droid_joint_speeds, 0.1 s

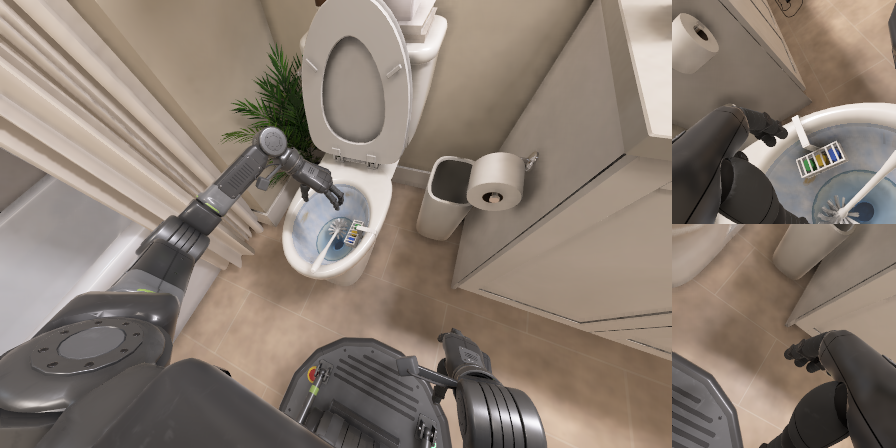R joints -10 -1 -30 144 -23 -99 16, 257 -99 539, -33 0 -95, 95 0 -33, 96, tips 15 -12 123, 21 106 124, 4 106 125, -13 107 122, -28 104 102. L joints 52 49 -28 83 88 -83 -71, 535 313 566, -1 2 -100, -12 99 3, 89, tips 15 5 125, 24 -99 126, 6 -99 125, -10 -40 66, -21 -39 59. Torso joints 82. Base. Head 26 43. Camera 233 38 1117, 39 32 -87, 41 -90 -15

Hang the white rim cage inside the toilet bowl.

done
